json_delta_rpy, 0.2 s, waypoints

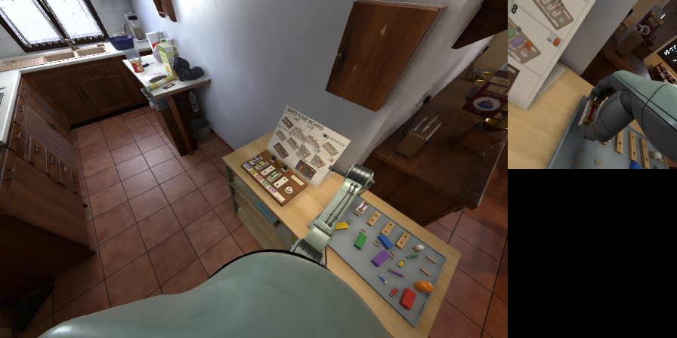R 685 -262 916, 1 0 -100, 84 -55 1, 60, tips 19 16 149, 31 95 150, 9 95 150, -13 51 67. Base. Camera 104 24 1614, 62 21 -76, 32 -95 0

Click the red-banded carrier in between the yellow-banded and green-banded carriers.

{"arm": {"position": {"x": -4.2, "y": 53.4, "z": 2.9}, "rotation": {"roll": 0.1, "pitch": 0.3, "yaw": 0.0}, "grip": 0.39, "thumb": {"thumb_x": 2.3, "thumb_y": 32.7, "thumb_z": -6.9}, "index": {"index_x": -1.5, "index_y": -16.6, "index_z": -2.8}, "middle": {"middle_x": -0.7, "middle_y": -16.8, "middle_z": -4.0}, "ring": {"ring_x": 0.0, "ring_y": 0.0, "ring_z": -0.1}}}
